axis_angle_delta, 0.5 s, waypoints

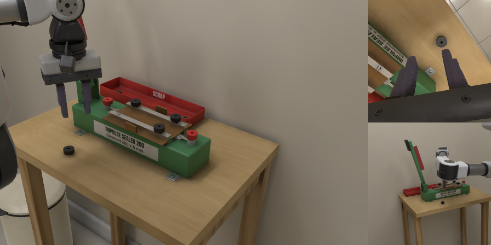R 604 164 119, 0 0 -100, -79 61 0, 36. Base. Camera 76 -327 487, 79 36 -49, 43 -90 5

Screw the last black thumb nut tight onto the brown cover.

position: -0.8 2.7 -5.8; rotation: -0.01 0.01 1.00 21.4; gripper: 3.7
base: 0.0 0.0 0.0
